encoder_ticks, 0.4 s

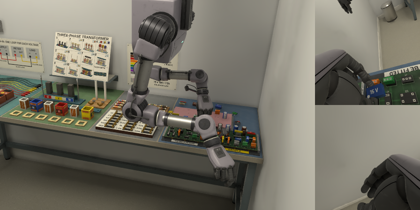R joints -20 -5 111 -37 -59 56, 366 -330 111, 13 -5 -99, 67 -73 13, 17, tips 15 31 124, 22 63 125, 5 62 125, -11 40 66, -27 38 59. L joints -39 -3 133 32 -80 -67, 187 164 88, -3 -1 -100, -44 90 0, 6, tips 15 -31 124, 22 -60 125, 5 -45 63, -12 -43 56, -28 -40 51. Torso joints 608. Base. Camera 362 -1291 844, -25 87 -42, 96 29 3
1823,1995,3311,1626,1372,2680,17,15,31,124,22,63,125,5,62,125,-11,40,66,-27,38,59,1608,2011,3558,2410,1134,1285,6,15,-31,124,22,-60,125,5,-45,63,-12,-43,56,-28,-40,51,608,0,0,2048

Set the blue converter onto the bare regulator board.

1822,1995,3311,1626,1372,2680,17,15,31,124,22,64,125,5,62,125,-11,40,66,-27,38,59,1578,1992,3462,2422,1192,1152,0,18,-43,120,21,-49,121,5,-45,63,-12,-43,56,-28,-40,51,608,0,0,2048
